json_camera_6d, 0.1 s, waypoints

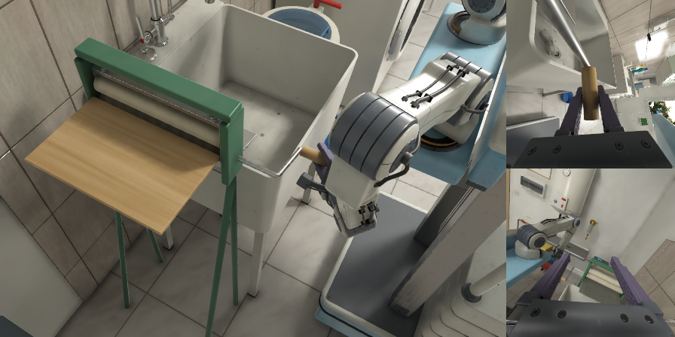R 212 -542 892, -34 79 -51, -89 -45 -11, 80. L 155 -34 1040, -14 -51 85, 26 -85 -46, 26. Camera 1185, 3 -59 -81
{"right": {"position": [0.212, -0.542, 0.892], "rotation": [0.312, -0.413, -0.856, -0.887, -0.450, -0.106], "gripper": 0.080}, "left": {"position": [0.155, -0.034, 1.040], "rotation": [-0.954, -0.155, -0.255, 0.261, -0.848, -0.461], "gripper": 0.026}}

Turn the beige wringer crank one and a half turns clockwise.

{"right": {"position": [0.212, -0.542, 0.892], "rotation": [0.312, -0.413, -0.856, -0.887, -0.450, -0.106], "gripper": 0.080}, "left": {"position": [0.131, 0.034, 1.062], "rotation": [-0.929, -0.235, -0.286, 0.322, -0.894, -0.312], "gripper": 0.023}}
